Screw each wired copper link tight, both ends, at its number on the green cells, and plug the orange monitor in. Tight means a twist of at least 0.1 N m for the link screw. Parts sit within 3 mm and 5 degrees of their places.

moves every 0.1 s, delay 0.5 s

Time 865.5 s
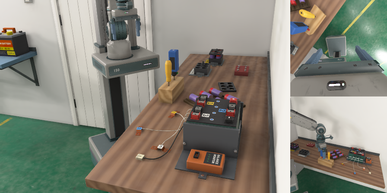C524 R471572589500600501410500456110e452482669

hold
R500497500
R500491500e500491500
R500482500e500482500
R500476500e500478500
R500475500e500479501
R500477500e500479501
R500479500e500479500
R500484500e500479498
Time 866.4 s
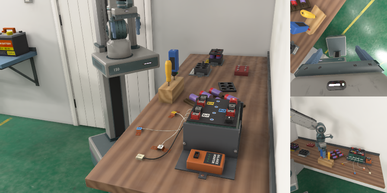C524 R471567589500600501410500456110e452478669

R500491500e500485497
hold
hold
hold
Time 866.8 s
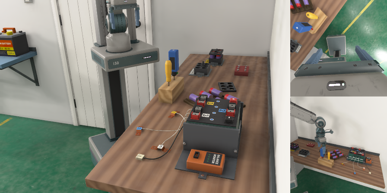C524 R471558589500600501410500456110e452471669

hold
hold
B500500496
R500500500 B500500486
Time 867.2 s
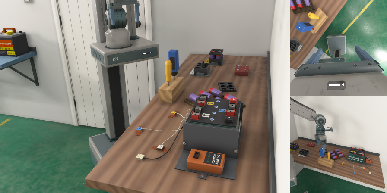C524 R471555588500600501410500456110e452465668

B500500472
R499500500 B500500458
B500500447
R499500500 B500500438
B500500432
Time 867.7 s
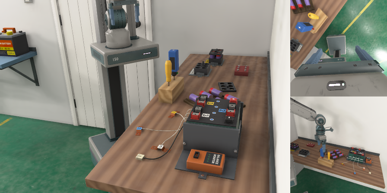C524 R471555588500600501410500457110e452465669

R499500500 B500500427
B500500423
B500500422
B500500424
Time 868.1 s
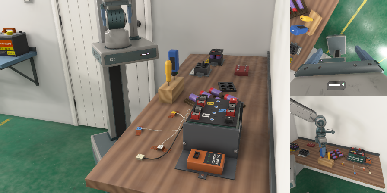C524 R460555586500600501406500467110e449465668

B500500428
B500500435
B500500443
B500500454
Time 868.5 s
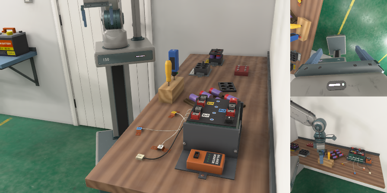C524 R438555585500600501401500488110e445465667

B500500465
B500500478
R501500499 B500500490
B501500502
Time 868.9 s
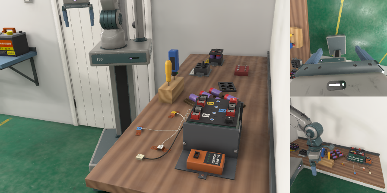C524 R416555589501600501400501509110e441465668

B504500511
B507500519
B509500527
R501500500 B512500533
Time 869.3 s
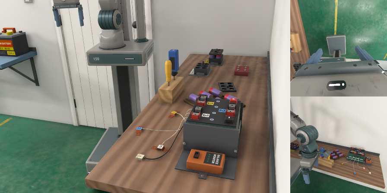C524 R405555593501600500402501520110e438465668

B515501540
B517501546
R500500499 B519501553
B522501557
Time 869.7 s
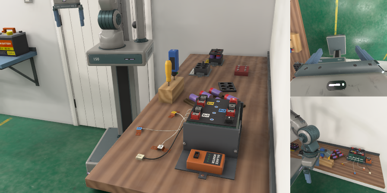C524 R407555590501600500402501518110e438465666

B524501563
B526502568
R501500500 B527502573
B528502576
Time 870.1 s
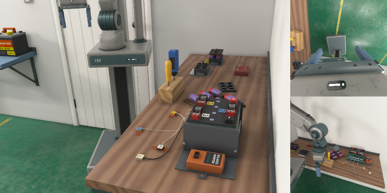C524 R419555579501600500400500505110e441465658

B529502578
B531503581
B531503583
B531503584
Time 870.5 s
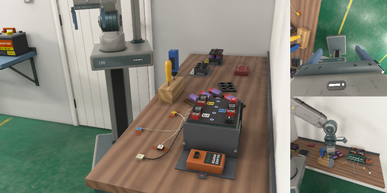C524 R437555567500600501401501488110e444465650

B532503583
B532503583
B531503581
B530503580
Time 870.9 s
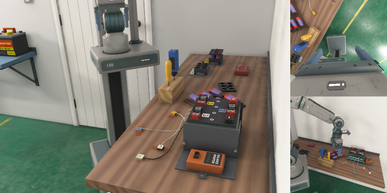C524 R464555557500600501406500465110e452465638

B529503577
B528503574
B527502570
B526502566
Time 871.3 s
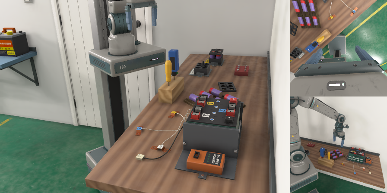C524 R500555552500600501420500440110e466465626

B524502562
B522502558
B519502551
B517502545
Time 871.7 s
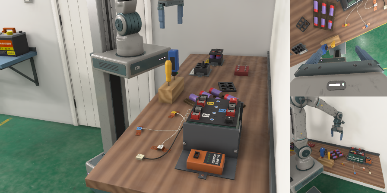C524 R525555556500600501434500425110e476465621

B514501539
B512501533
R499500499 B509501526
B507501520
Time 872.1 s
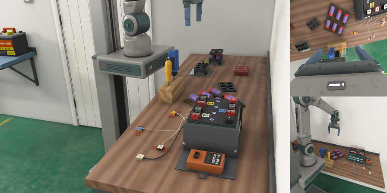C524 R548555563500600501450500413110e487465618

B504501512
hold
hold
R498502498500500500460 B500500500
